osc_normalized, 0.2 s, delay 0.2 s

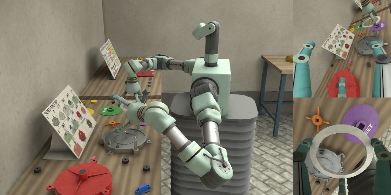R 468 -156 148, 0 0 -100, -99 -15 0, 142, tips 0 -85 144, 72 42 145, -74 42 144. L 364 341 333, 71 -64 -29, -69 -72 -11, 142, tips 0 82 147, 71 -41 147, -71 -41 147. Base. Camera 6 1424 844, 22 -90 -37, -97 -22 -3

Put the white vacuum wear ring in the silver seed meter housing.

[0.007, 0.287, -0.051, 0.003, 0.002, 0.003, -0.95, 0.000, 0.000, 0.000, 0.000, 0.000, 0.000, 0.000, 0.000, 0.000, 0.000, 0.000, 0.000, 0.000, 0.000, 0.000, -1.00, 0.000, 0.000, 0.000, 0.000, 0.000, 0.000, 0.000, 0.000, 0.000, 0.000, 0.000, 0.000]
